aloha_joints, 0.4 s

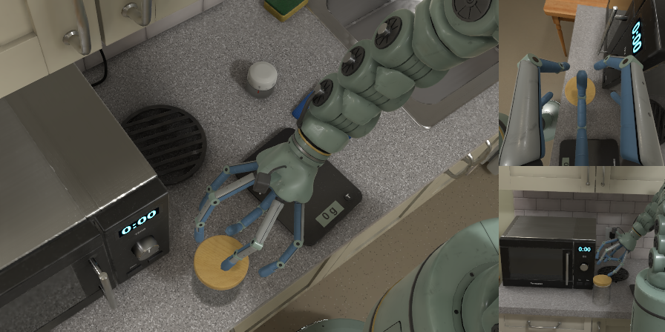R joints 69 11 14 32 -148 -10 -174, 342 -259 212, 60 23 -76, -32 -81 -50, 94, tips 0 -48 191, 46 -15 192, 42 58 192, 23 -32 142, -69 -22 192. Torso joints 345. Camera 514 20 1114, -25 -39 -89, -93 34 11
[1.206, 0.195, 0.243, 0.556, -2.580, -0.179, -3.030, 0.52, 0.000, -0.048, 0.191, 0.046, -0.015, 0.192, 0.042, 0.058, 0.192, 0.023, -0.032, 0.142, -0.069, -0.022, 0.192, 0.345]

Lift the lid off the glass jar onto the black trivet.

[1.173, 0.233, 0.266, 0.528, -2.637, -0.203, -3.028, 0.52, 0.000, -0.048, 0.191, 0.047, -0.015, 0.192, 0.043, 0.059, 0.192, 0.024, -0.033, 0.131, -0.069, -0.022, 0.192, 0.345]
